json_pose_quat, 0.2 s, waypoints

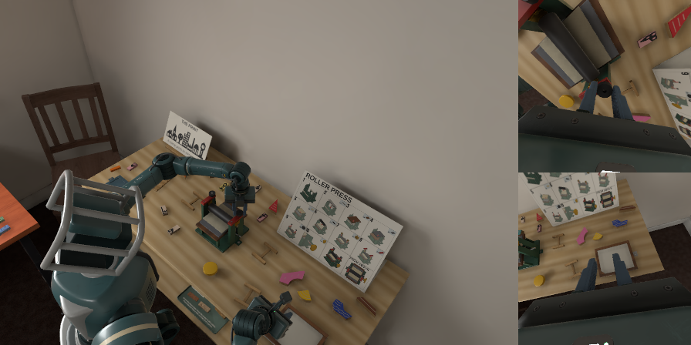R 452 -274 271, 65 25 -72, 36 -93 -1, 30. L 526 191 165, 0 -1 -100, 92 -40 0, 26. Base. Camera 125 -671 1298, 35 63 -69, 90 -44 5
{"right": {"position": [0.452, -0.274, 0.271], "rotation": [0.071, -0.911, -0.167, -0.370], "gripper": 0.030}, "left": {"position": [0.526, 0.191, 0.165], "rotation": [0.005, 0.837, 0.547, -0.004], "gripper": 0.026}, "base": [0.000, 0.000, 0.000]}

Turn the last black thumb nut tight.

{"left": {"rotation": [0.007, 0.940, 0.340, -0.001], "gripper": 0.022}}
